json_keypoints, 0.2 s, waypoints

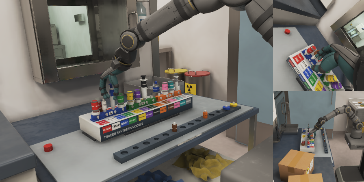R 613 159 932, 1 0 -100, 98 22 1, 27, tips 13 20 104, 20 60 105, 5 60 105. Base. Camera -69 567 1145, 77 -59 -25, -62 -78 -7
{"arm": {"points": [612.6, 159.3, 1052.5, 590.4, 154.1, 932.3, 636.3, 164.5, 932.6], "thumb": [12.6, 20.0, 104.4], "index": [19.7, 59.7, 105.2], "middle": [5.3, 59.6, 105.2]}, "base": [0.0, 0.0, 0.000]}

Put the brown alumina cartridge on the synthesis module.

{"arm": {"points": [520.2, 105.9, 1042.5, 497.6, 98.4, 922.5, 542.4, 112.8, 922.4], "thumb": [12.1, 19.7, 104.7], "index": [19.7, 59.4, 105.2], "middle": [5.3, 59.5, 105.2]}, "base": [-0.3, 0.8, 0.000]}
